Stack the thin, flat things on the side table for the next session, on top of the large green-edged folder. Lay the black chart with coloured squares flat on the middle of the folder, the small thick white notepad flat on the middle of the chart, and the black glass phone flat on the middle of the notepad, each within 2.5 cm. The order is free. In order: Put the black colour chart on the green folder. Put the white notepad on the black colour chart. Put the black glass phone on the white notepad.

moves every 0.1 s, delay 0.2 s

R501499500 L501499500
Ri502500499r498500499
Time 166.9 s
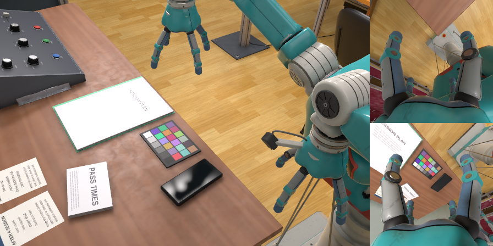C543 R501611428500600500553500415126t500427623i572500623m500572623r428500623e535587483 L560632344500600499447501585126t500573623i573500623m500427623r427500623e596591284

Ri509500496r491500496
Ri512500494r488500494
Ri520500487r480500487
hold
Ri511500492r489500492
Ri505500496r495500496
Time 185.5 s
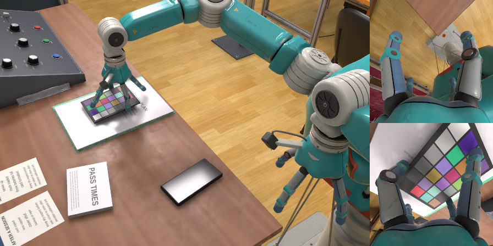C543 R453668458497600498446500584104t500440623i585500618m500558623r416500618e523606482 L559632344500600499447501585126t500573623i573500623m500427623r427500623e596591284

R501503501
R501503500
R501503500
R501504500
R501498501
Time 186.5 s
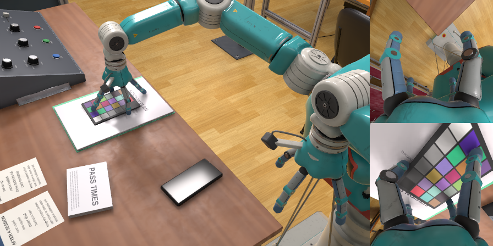C543 R453671458497600498446500584104t500440623i585500618m500558623r416500618e523607482 L560632344500600499447501585126t500573623i573500623m500427623r427500623e596591284

R500498501t500508501m500486501
Rt500501500m500499500
R501497500t500499500m500501500
R501496500t500498500m500503500
R501496500t500497500m500503500
R500495501t500494500i503500498m500507500r497500498
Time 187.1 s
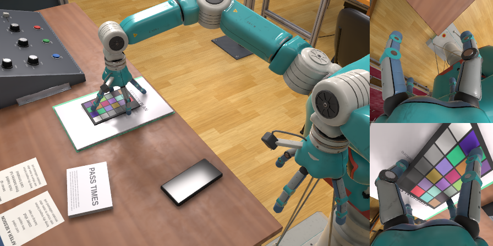C543 R453670458497600498446500584109t500438623i585500618m500560623r416500618e523607482 L559632344500600499447501585126t500573623i573500623m500427623r427500623e596591284

R501491500499500500500i505500496m500507500r492500495
R501486499499501500500r494500495
R500480492500506500500i509500493r496500497
R498475484500513499500r493500494
R496476472500520499500r492500493
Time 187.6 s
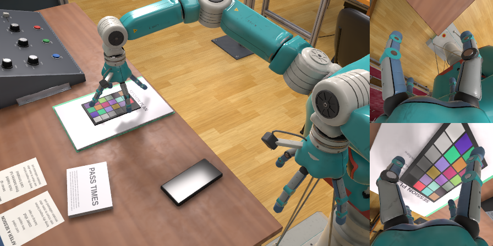C543 R453665457497600497450501586123t500431623i588500616m500568623r412500616e523606482 L559632344500600499447501585126t500573623i573500623m500427623r427500623e596591284

R496482464501525499500r493500494
R496487458501527498500i502500498
R496490457500527498500i502500498r495500496
R495493457500527499500r498500498
R495496457500527499500r497500497e487495466
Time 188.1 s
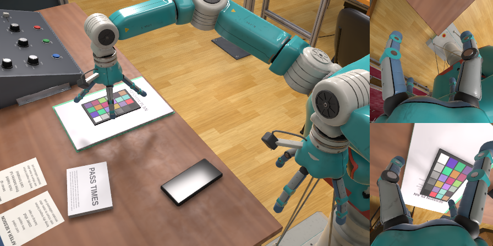C543 R451657438499600499491501600123t500431623i594500610m500568623r407500611e516603469 L559632344500600499447501585126t500573623i573500623m500427623r427500623e596591284

R495497456500527499500r497500497e488496464
R496498456499527499500r497500497e489498464
R496499457499527499500
R495499458499527499500
R495499457499527499500
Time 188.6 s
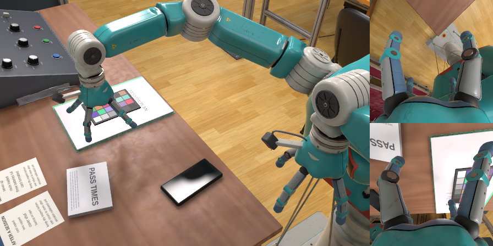C543 R448656414501600499541501591123t500431623i594500610m500568623r407500612e510601450 L559632344500600499447501585126t500573623i573500623m500427623r427500623e596591284

R496501457499527499500
R496503457499527499500
R495505458499527499500
R496510459498527500500
R496514463498525500500
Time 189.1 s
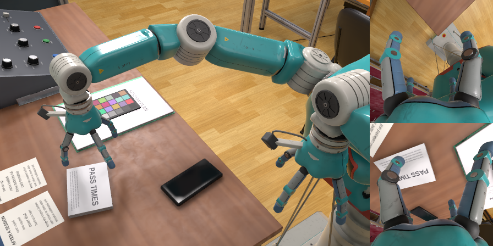C543 R445658391503600497580500560123t500431623i594500610m500568623r408500612e507607427 L559632344500600499447501585126t500573623i573500623m500427623r427500623e596591284

R498517474499522500500
R500518483499517500500
R500514493499511500500
R500510497499505500500
R500504499500502500500
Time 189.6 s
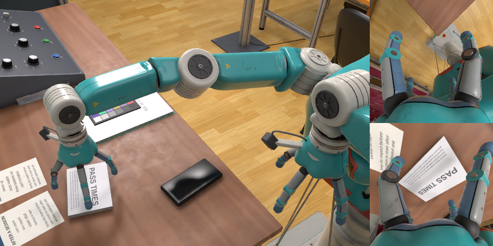C543 R444667378502600494596500528123t500431623i594500610m500568623r408500612e508617413 L559632344500600499447501585126t500573623i573500623m500427623r427500623e596591284

hold
R501499501
hold
hold
hold
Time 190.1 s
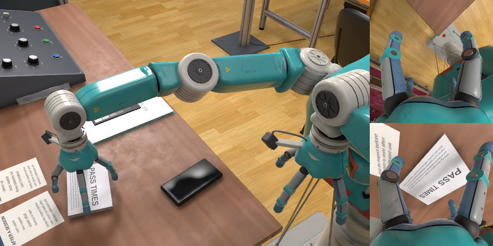C543 R444668378502600494597500526123t500431623i594500610m500568623r408500612e508618413 L559632344500600499447501585126t500573623i573500623m500427623r427500623e596591284

R501499501500500501500
R502501501
R503502501
R503502500
R502502501
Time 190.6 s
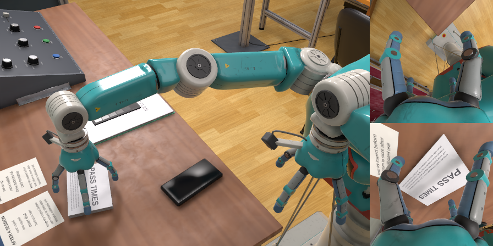C543 R444669378501600494597500526123t500431623i594500610m500568623r408500612e507616416 L559632344500600499447501585126t500573623i573500623m500427623r427500623e596591284

R501503501
R500503500
R501503499
R501503500
R501503501
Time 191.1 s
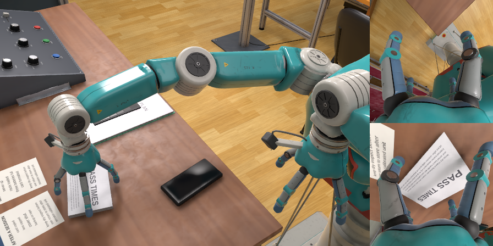C543 R445672378501600494597500526123t500431623i594500610m500568623r408500612e507617417 L559632344500600499447501585126t500573623i573500623m500427623r427500623e596591284

hold
hold
hold
Rt500509500m500491500
Rt500512500m500488500
Rt500511500i502500498m500488500
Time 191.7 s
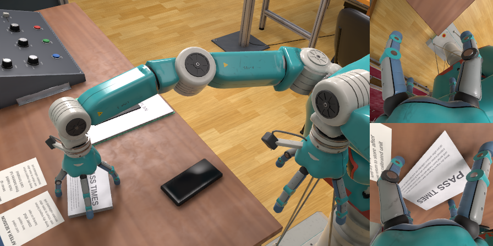C543 R445673378501600494597500526119t500434623i594500610m500566623r408500612e507617417 L559632344500600499447501585126t500573623i573500623m500427623r427500623e596591284

Rt500507500m500489500
Rt500505500m500495500
R500499501t500499500m500498500
Rt500500501i501500499m500489500r497500498
R501499500t500508501i498500501m500478499r500500499
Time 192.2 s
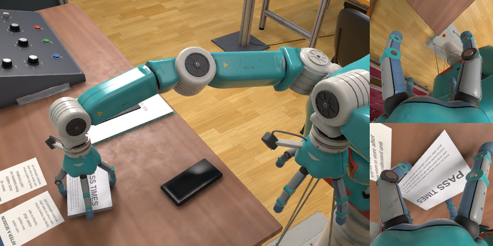C543 R444673378501600494597501526098t500444623i594500611m500555623r408500612e507617417 L559632344500600499447501585126t500573623i573500623m500427623r427500623e596591284

Rt500515501i496500503m500474498r503500502
Ri495500504m500478498r505500504
Rt500522498i496500503m500474496r505500504
Rr506500504
Rt500521499i498500501m500473496r506500504
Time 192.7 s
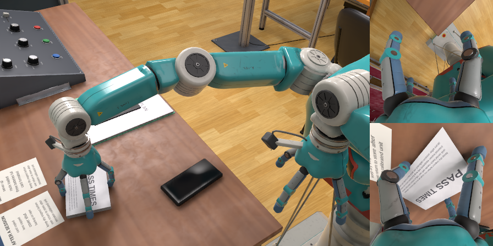C543 R444673378501600494597501526094t500443624i587500616m500551623r411500614e507617417 L559632344500600499447501585126t500573623i573500623m500427623r427500623e596591284

Rt500519499r506500504
Ri499500501m500472496r506500503
R501495501i497500502
R501490501r503500502
R500481503500497500500i499500501r505500502
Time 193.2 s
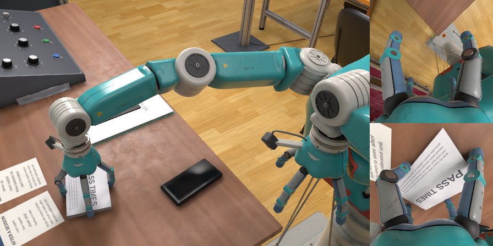C543 R445673378502600494597500526094t500444623i584500618m500551623r420500620e507617417 L559632344500600499447501585126t500573623i573500623m500427623r427500623e596591284

R500473507501490500500
R501469515501483500500r502500501
R502471526500478500500i501500499r501500500
R502476536500474500500
R501482540500473500500
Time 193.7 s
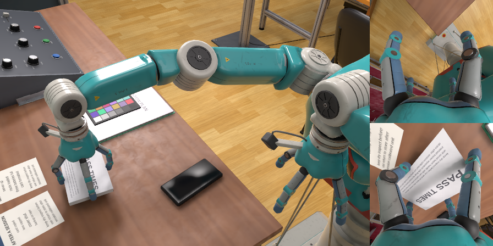C543 R445660384503600495588500547094t500444623i583500619m500551623r424500622e507611421 L559632344500600500447501585126t500573623i573500623m500427623r427500623e596591284

R502488541500473500500i498500501
R502492543501473499500
R502494543501473499500i496500502e504492530
R502496543500473500500
R502497543500473500500
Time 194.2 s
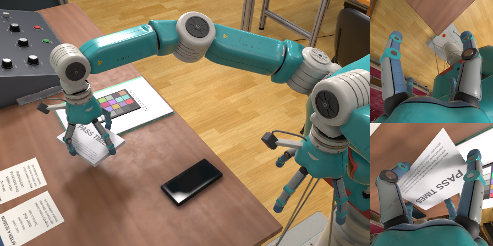C543 R445655407505600497554499584094t500444623i581500619m500551623r425500621e508605439 L559632344500600499447501585126t500573623i573500623m500427623r427500623e596591284

R502498543500473500500i497500501
R502499543500473499500
R502499543500473499500i497500501
R501501543501473500500
R502503543501473500500
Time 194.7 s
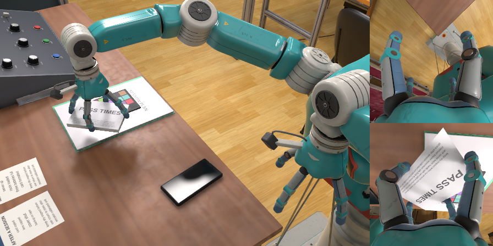C543 R446655430506600500507500600094t500444623i578500621m500551623r425500621e510604455 L559632344500600499447501585126t500573623i573500623m500427623r427500623e596591284

R502507542500473500500
R502510540500474500500
R502514533500476500500
R501517523500480500500
R501516514500486500500
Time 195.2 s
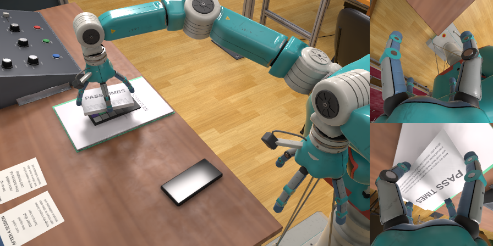C543 R447660451505600503460500592094t500444623i578500621m500551623r425500621e514607467 L559632344500600499447501585126t500573623i573500623m500427623r427500623e596591284

R501512506500492500500
R501506502500496500500
hold
hold
hold
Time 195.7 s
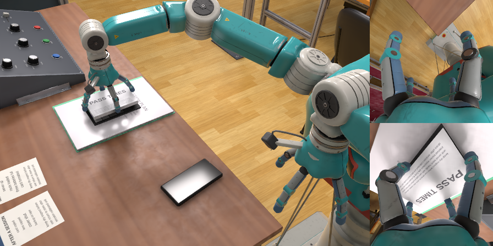C543 R447666455505600504446500584094t500444623i578500621m500551623r425500621e514609470 L559632344500600499447501585126t500573623i573500623m500427623r427500623e596591284

R501500500
R500501500
R500502500
R500503500
R501503500
R501503500
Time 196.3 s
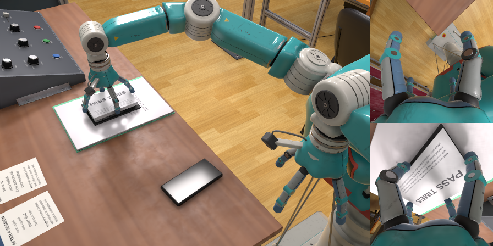C543 R447668454505600504447500585094t500444623i578500621m500551623r425500621e514609469 L559632344500600499447501585126t500573623i573500623m500427623r427500623e596591284

R501503500
R501503500
R501503500
R501498501
Rt500520499i497500501
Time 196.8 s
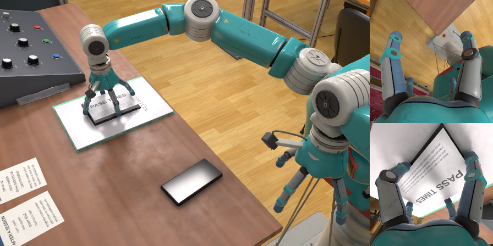C543 R447670454505600503447500585094t500444623i578500620m500551623r425500621e514610470 L560631344500600499447501585126t500573623i573500623m500427623r427500623e596591284

hold
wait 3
R500498500t500513500i499500501m500482498
Rt500503500m500496500
R501497500t500499500i499500500m500501500
R501496500t500498500i499500500m500502500
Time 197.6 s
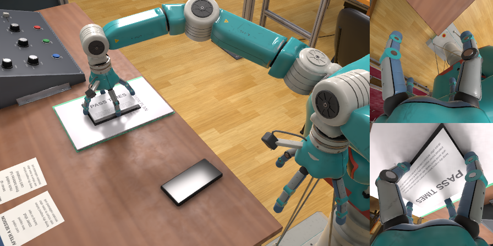C543 R447669454505600504447500585095t500443623i578500620m500552623r425500621e514610470 L559632344500600499447501585126t500573623i573500623m500427623r427500623e596591284

Rt500497500m500503500
R500495500t500497500m500503500
R501490500i504500498m500505500r496500498
R503485499i509500495m500506500r488500494
R509479491499500500500t500502500i514500492r487500493
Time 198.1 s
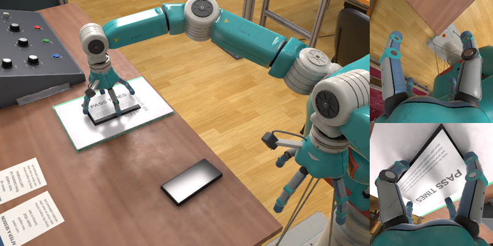C543 R447668454505600504447500585103t500439623i577500620m500555623r425500621e514609469 L559632344500600499447501585126t500573623i573500623m500427623r427500623e596591284

R517475481499499500500t500501500r486500491
R526478470i507500495r490500493
R533484463499498501500i506500495r493500494
R537490460i505500496r496500497
R538493459499498500500
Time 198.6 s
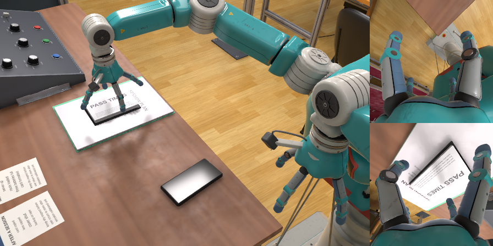C543 R455658444504600503446500584108t500440623i591500612m500561623r407500611e519604474 L559632344500600499447501585126t500573623i573500623m500427623r427500623e596591284

R538496458499498500500e503492500
R537498458499498500500
R538498458499498500500
R538499458499498500500
R537499458
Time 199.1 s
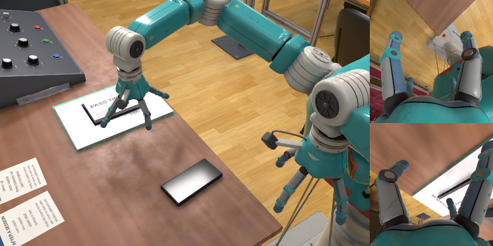C543 R475656422503600502442500582108t500439623i596500609m500561623r404500609e520601475 L560632344500600499447501585126t500573623i573500623m500427623r427500623e596591284

R537499458499498500500e494492483
R537501459499498501500e494491480
R538504460499498501500e492493476
R536509461499498500500e491495474
R533514464499498500500
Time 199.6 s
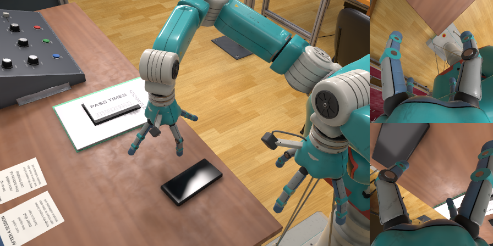C543 R494657399501600501440499580108t500439623i596500609m500561623r404500609e517597465 L560632344500600499447501585126t500573623i573500623m500427623r427500623e596591284

R525519472
R517522482499499500500
R509518492
R504512497
R501505500
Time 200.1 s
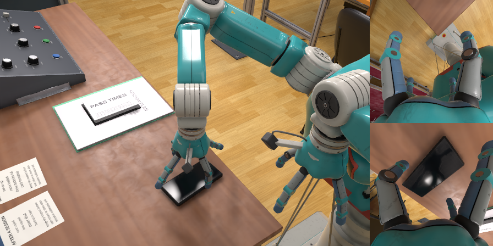C543 R507666384500600500437500578108t500439623i596500609m500561623r404500609e512598454 L559632344500600499447501585126t500573623i573500623m500427623r427500623e596591284

hold
hold
hold
R500499500t500501500m500498500
R500501500t500506501i499500501m500491501
R500503499t500503500i501500500m500496500
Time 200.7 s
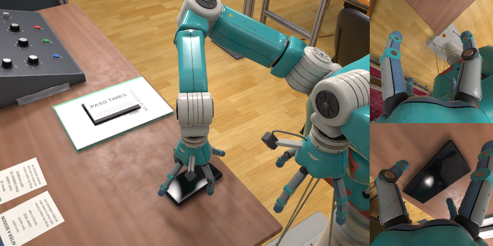C543 R507669384500600500437500578107t500440623i596500609m500560623r404500609e512599453 L559632344500600499447501585126t500573623i573500623m500427623r427500623e596591284

R500503499t500504501i500500501m500494501
R499503500t500510500i497500503m500485500r502500502
R500503500t500499500i499500500m500498500r500500499
R501504500t500498499i501500499m500505499
R501504500499500501500r498500498
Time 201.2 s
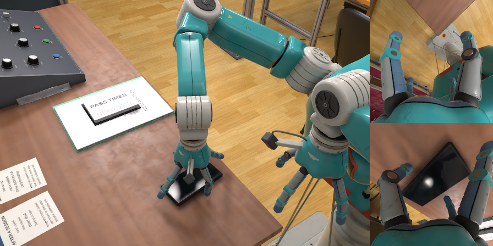C543 R507671383500600500437500578085t500448624i595500610m500547624r405500610e511600452 L559632344500600499447501585126t500573623i573500623m500427623r427500623e596591284

R501503501r498500498
Ri503500497r498500498
hold
hold
Ri503500497r498500498
Rt500509500i502500498m500491500r496500497
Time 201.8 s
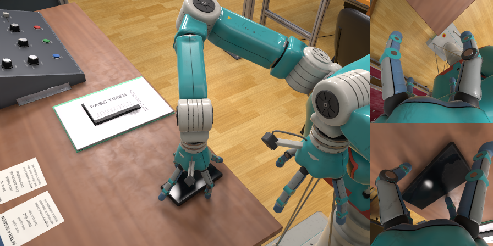C543 R507673383499600499437500578097t500445623i594500610m500555623r408500612e511600453 L559632344500600499447501585126t500573623i573500623m500427623r427500623e596591284

Rt500513500m500487500
Rm500487500
Rm500487500
Rt500503500m500489500
Rt500503500m500499500
Rt500504500m500501500
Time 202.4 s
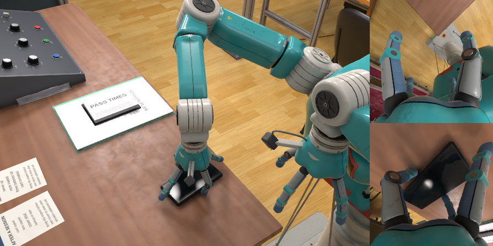C543 R507673383499600500437500578071t500458623i594500611m500542623r405500610e511600453 L559632344500600499447501585126t500573623i573500623m500427623r427500623e596591284

Rt500508499i502500498m500488498r499500499
Rt500516496i499500500m500473493r502500501
Rt500523493i497500503m500463487r504500504
Ri496500503m500465487r506500504
Rt500524493i496500503m500464487r505500503
Ri496500503r505500504
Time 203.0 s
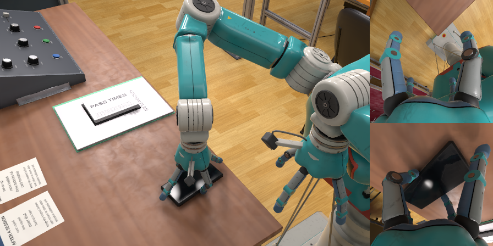C543 R507673383499600499437500578066t500460623i590500614m500540623r411500614e511600453 L559632344500600499447501585126t500573623i573500623m500427623r427500623e596591284

Ri495500503r506500504
Ri497500502m500465487
R500496500
R500491500i497500502r503500502
R498481502
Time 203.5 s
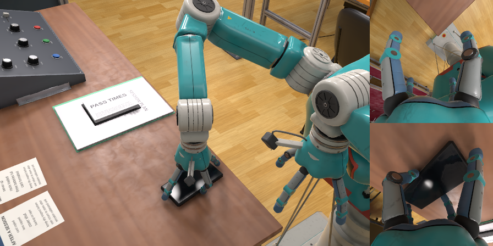C543 R507673383500600500437500578066t500460623i585500618m500539623r418500619e511600453 L559632344500600499447501585126t500573623i573500623m500427623r427500623e596591284

R495471506500501500500i498500501e507488508
R488466514r500500499
R480469524500501500500
R473476532500502500500i499500500r501500500
R470483536i498500501r505500502
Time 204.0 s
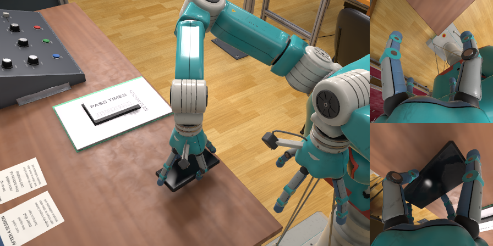C543 R502660389500600499438500579066t500460623i582500619m500539623r419500619e515596460 L560632344500600500447501585126t500573623i573500623m500427623r427500623e596591284

R469489538501501500500
R468493538501502500500i497500501
R467495538
R468497539500502501500e508503516
R468498539i496500502
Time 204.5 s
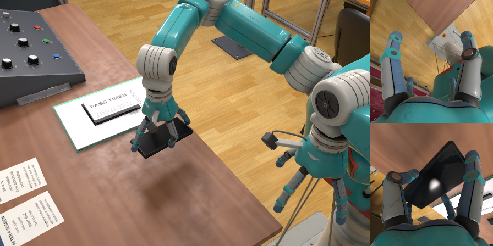C543 R485655409501600500441500581066t500460623i580500620m500539623r420500620e519600472 L559632344500600500447501585126t500573623i573500623m500427623r427500623e596591284

R468498538500501501500
R468499539501502500500
R468498539
R468499538500502501500
R468501538
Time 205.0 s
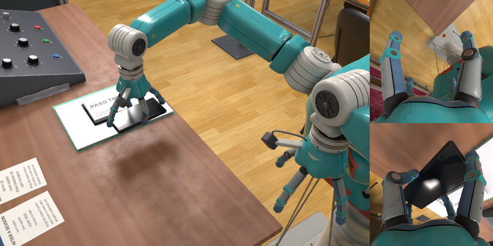C543 R467655430501600500443500582066t500460623i579500620m500539623r420500620e521602477 L559632344500600499447501585126t500573623i573500623m500427623r427500623e596591284

R468503538500501500500
R469505537501502500500e493504491
R473509532e492504489
R480512525
R488513516
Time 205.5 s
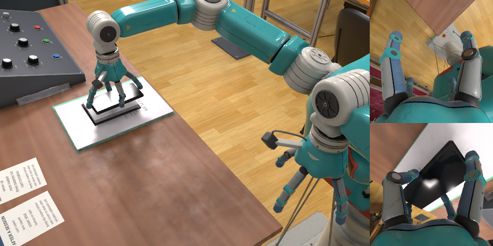C543 R451658449501600500446501584066t500460623i579500620m500539623r420500620e518605474 L559632344500600499447501585126t500573623i573500623m500427623r427500623e596591284

R494510508500501501500
R499506502
hold
hold
hold
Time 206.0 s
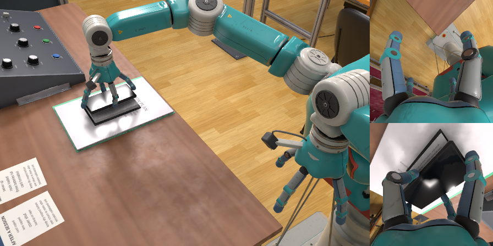C543 R447664454500600500447500585066t500460623i579500620m500539623r420500620e516608473 L559632344500600499447501585126t500573623i573500623m500427623r427500623e596591284

hold
R501500500
R501502500
R501503501
R501502501
R501502500
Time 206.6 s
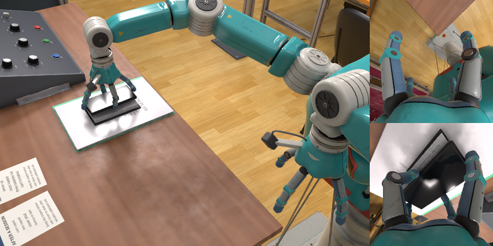C543 R447665454500600500447500585066t500460623i579500620m500539623r420500620e516608473 L559632344500600499447501585126t500573623i573500623m500427623r427500623e596591284

R501503500
R501503500
R501498500
hold
hold
